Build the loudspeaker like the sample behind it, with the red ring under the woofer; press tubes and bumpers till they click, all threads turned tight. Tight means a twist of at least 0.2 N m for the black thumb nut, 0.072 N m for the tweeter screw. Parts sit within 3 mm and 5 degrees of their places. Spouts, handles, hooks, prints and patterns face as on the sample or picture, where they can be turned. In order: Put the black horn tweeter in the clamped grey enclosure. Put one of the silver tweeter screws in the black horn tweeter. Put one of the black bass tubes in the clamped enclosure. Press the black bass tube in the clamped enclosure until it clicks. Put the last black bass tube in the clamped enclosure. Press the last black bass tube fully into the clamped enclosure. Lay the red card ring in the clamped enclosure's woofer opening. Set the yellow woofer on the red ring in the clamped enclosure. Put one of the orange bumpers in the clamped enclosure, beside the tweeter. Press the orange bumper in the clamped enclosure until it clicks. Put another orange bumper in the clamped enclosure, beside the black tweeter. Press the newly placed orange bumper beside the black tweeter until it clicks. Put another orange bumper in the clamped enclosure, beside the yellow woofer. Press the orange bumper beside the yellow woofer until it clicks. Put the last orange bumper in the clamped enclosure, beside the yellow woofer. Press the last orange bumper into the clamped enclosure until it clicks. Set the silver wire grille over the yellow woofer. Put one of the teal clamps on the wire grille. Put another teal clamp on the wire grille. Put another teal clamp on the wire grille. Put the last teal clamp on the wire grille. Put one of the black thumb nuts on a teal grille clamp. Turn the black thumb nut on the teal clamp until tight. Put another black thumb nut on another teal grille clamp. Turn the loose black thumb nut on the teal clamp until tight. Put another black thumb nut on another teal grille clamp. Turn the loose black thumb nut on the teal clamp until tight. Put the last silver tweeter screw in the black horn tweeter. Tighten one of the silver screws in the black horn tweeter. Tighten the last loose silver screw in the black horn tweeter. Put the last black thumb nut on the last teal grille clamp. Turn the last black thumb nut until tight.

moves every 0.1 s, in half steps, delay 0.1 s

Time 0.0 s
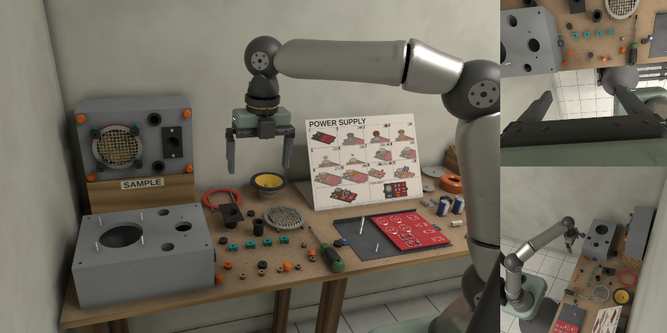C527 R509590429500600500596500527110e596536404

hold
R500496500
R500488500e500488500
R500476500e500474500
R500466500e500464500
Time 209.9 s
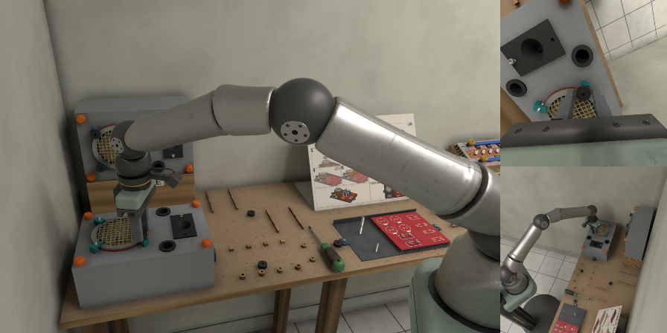C527 R445630421500600500503500400030e523542386

R500500500500396500500
R501500501500396500500
R500500500500396500500
R500500500500396500500
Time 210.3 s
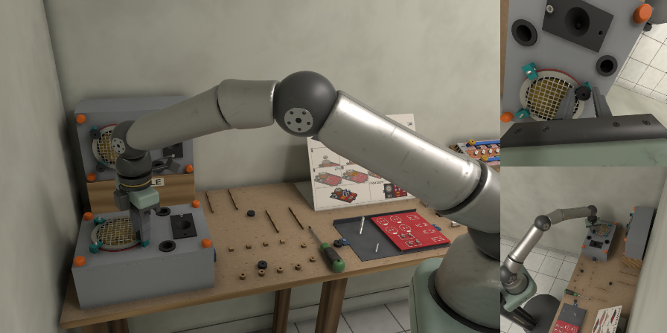C527 R445630422500600500581500441030e525540392

R500500500500396500500
R500500500501396499500
R500500500501396499500
R499500499499396499500
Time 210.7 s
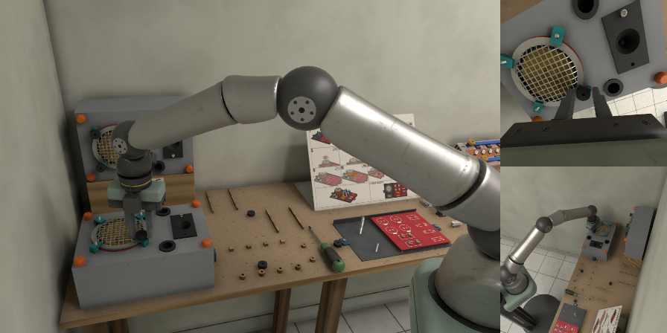C527 R445631421500600501598500518030e526540396

R499500501499396499500
R500500500500396500500
R501500499500396500500
R501500501500396500500
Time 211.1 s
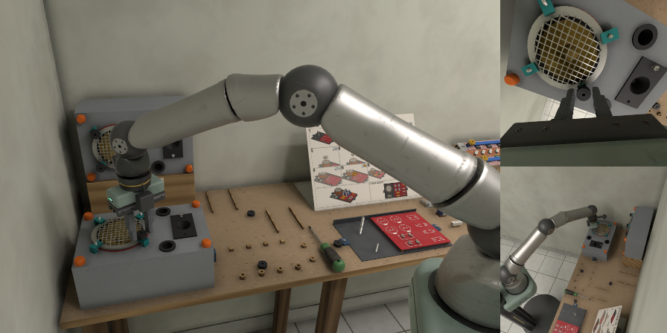C527 R445630421500600500555500583030e527540401

R499500501500396500500
R500500500500396500500
R500500500500396500500
R500500500500396500500
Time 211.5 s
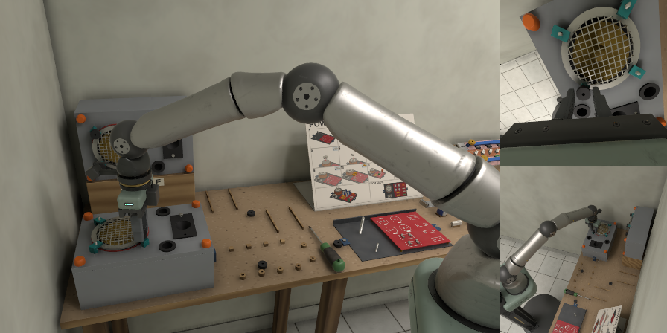C527 R445630422500600500478500598030e529541406

R500500500500396500500
R501502499500396500500e505510528
R500500500500396500500
R499500501500396500500
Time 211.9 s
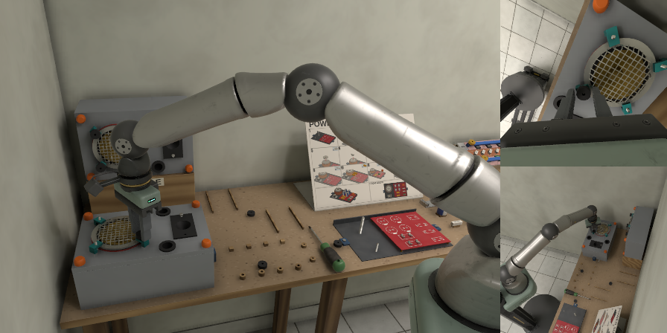C527 R445631421500600500414500552030e530543412

R500500500500396500500
R500500500500396500500
R500500500500396500500
R500500500500396500500
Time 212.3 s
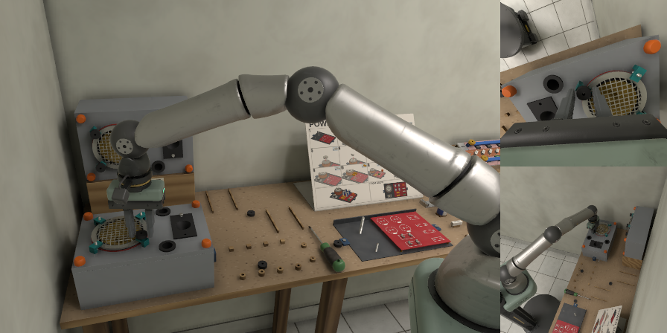C527 R445630422500600500404500474030e531545416

R500500500500396500500
R500500500500396500500
R500500500500396500500
R500500500500404500500
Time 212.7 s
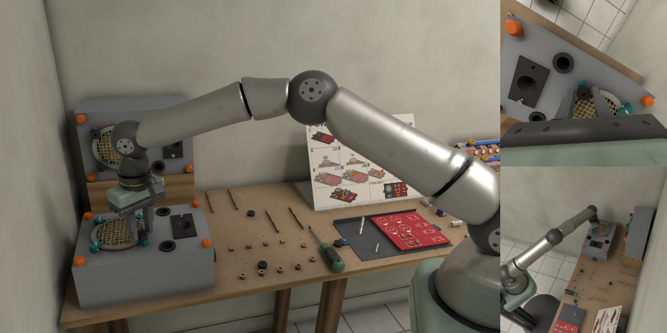C527 R445630421500600500453500412030e532547419

R501502499500440500500
hold
hold
hold
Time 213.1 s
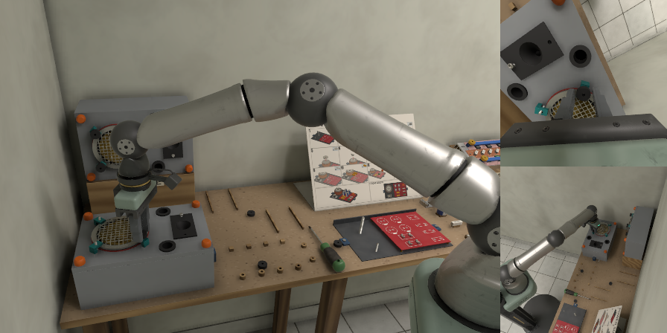C527 R445631421500600500487500401030e532548420

R499500501500500500470
hold
hold
R500500500
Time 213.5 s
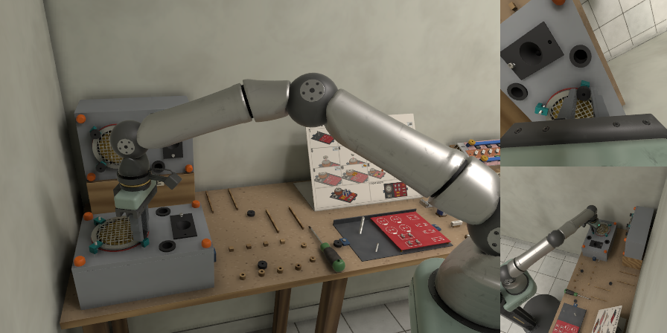C527 R445630421500600500487500401023e532548420

R500500500500524500500
R500500500500568500500
R500500500500596500500
R500500500500604500500e498492489
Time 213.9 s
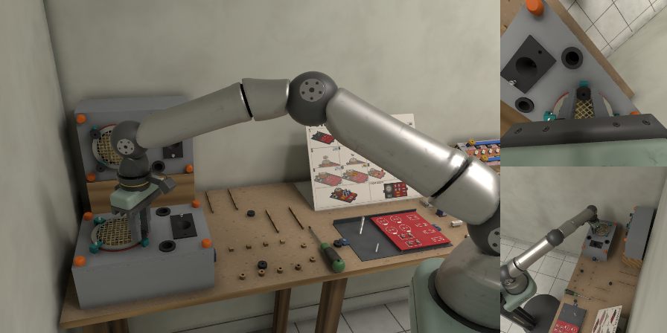C527 R445631421500600500455500411023e532547419

R500500500500604500500
R500500500500604500500
R500500500500604500500
R500500500500604500500
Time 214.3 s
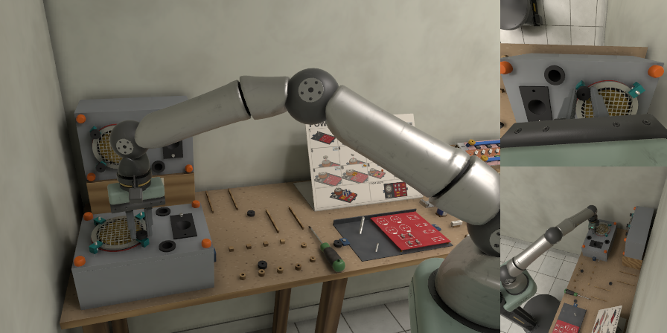C527 R445631421500600500404500471023e531545416

R500500500500604500500
R501500501500604500500
R501498501501604499500
R501498501501604499500
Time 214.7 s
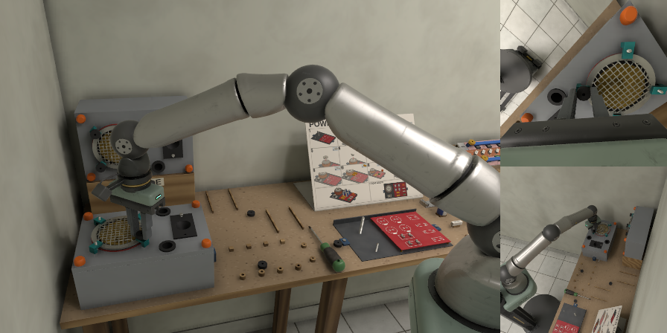C527 R445631421500600500418500558023e530542410

R500498500500604500500
R501498501500604500500
R501498501500604500500
R501498501500604500500
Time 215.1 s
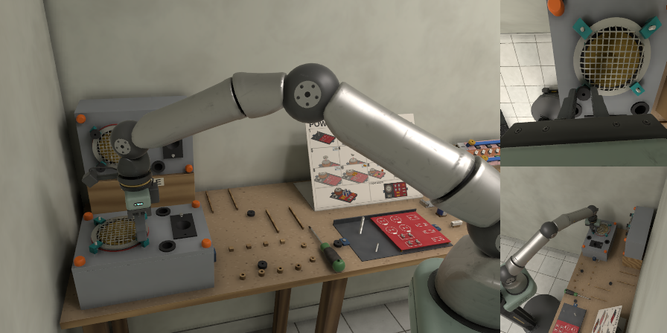C527 R445631421500600500485500599023e528541405

R500498500500604500500
R500498500500604500500
R500498500500604500500
R501498501500604500500
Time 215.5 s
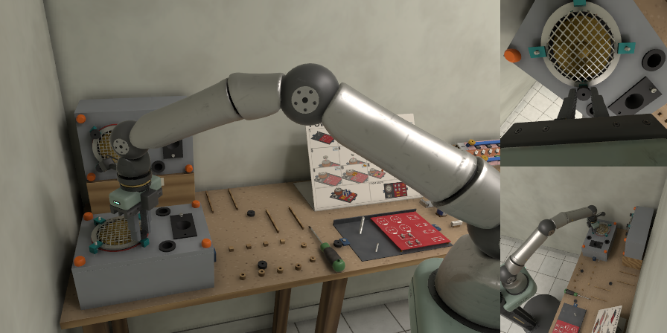C527 R445631421500600500553500585023e527540401

R500498500500604500500
R500498500500604500500
R500498500500604500500e495500486
R500498500500604500500
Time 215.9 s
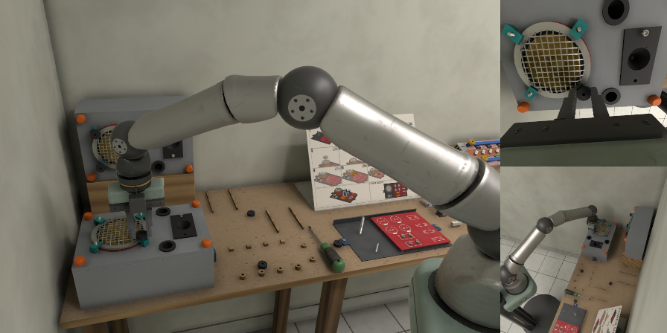C527 R445631421500600500598500520023e526540396

R500498500500604500500
R500498500500604500500
R500498500500604500500
R500498500500604500500
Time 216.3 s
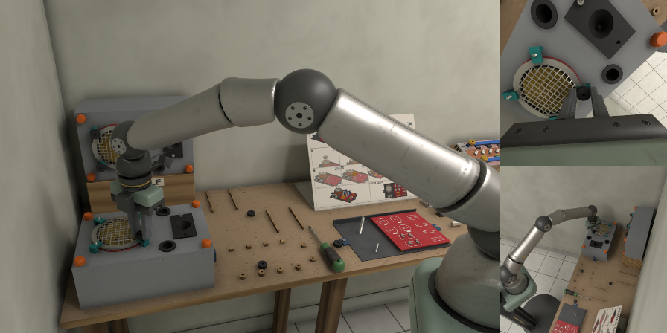C527 R445631421500600500576500435023e524541391

R500498500500604500500
R500498500500604500500
R500498500500604500500
R500498500500604500500
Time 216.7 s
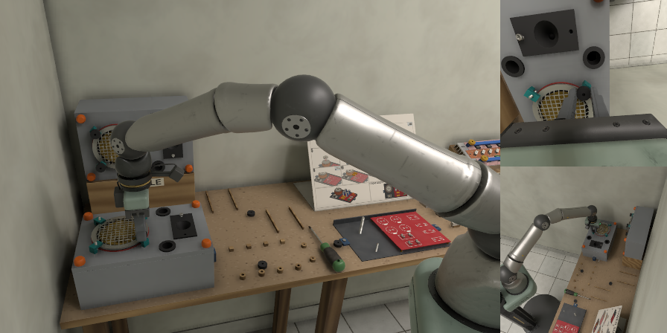C527 R445631421500600500516500401023e523542387

R500498500500582500510
R500498500500538500506
hold
hold
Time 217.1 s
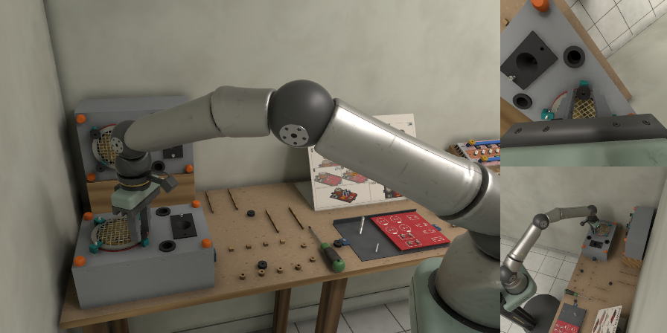C527 R445630421499600500469500405029e522543384

hold
hold
R500500500500456500500
R500500500500410500500
R500500500500396500500
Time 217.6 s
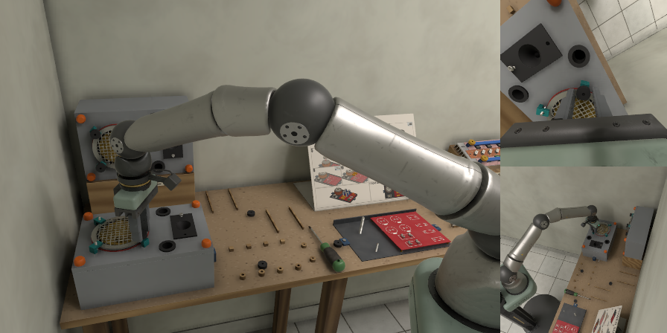C527 R445630421500600500503500400029e523542386

R500500500500396500500
R500500500500396500500
R501498501500396500500
R500500500500396500500
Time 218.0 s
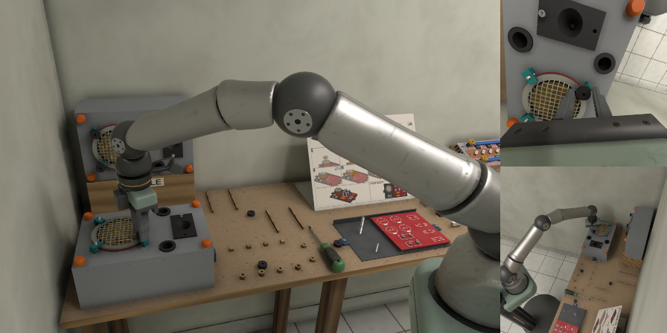C527 R445630421500600500575500433029e524541391

R500500500500396500500
R500500500500396500500
R500500500500396500500
R500500500501396499500
